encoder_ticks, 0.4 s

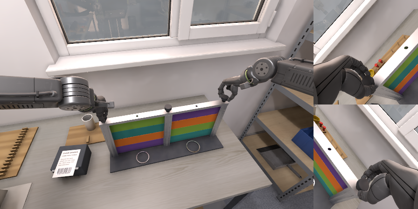R joints 105 52 -116 78 106 -43 -6, 633 -302 263, -1 -1 -100, 89 45 -2, 22, tips 11 23 104, 20 58 105, 5 57 105, -8 34 53, -18 33 48. L joints 120 47 -127 118 62 -59 84, 527 186 264, -1 1 -100, -100 -7 1, 22, tips 15 -23 104, 20 -56 105, 5 -58 105, -8 -34 53, -18 -33 48. Torso joints 737. Base. Head -1 41. Camera 138 -3 665, 75 -1 -66, -2 -100 0
3247,2641,733,2931,3254,1556,1975,22,11,23,104,20,58,105,5,57,105,-8,34,53,-18,33,48,3408,2586,603,3389,2755,1374,3004,22,15,-23,104,20,-56,105,5,-58,105,-8,-34,53,-18,-33,48,737,0,0,2048,2037,2519

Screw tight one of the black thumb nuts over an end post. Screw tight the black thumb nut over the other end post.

3311,2561,650,3043,2830,1364,2926,6,15,39,99,19,48,102,5,48,102,-8,34,51,-17,33,45,3309,2696,708,3255,3196,1583,1990,7,13,-39,99,19,-51,103,5,-49,102,-8,-34,51,-17,-33,45,737,0,0,2048,2036,2519
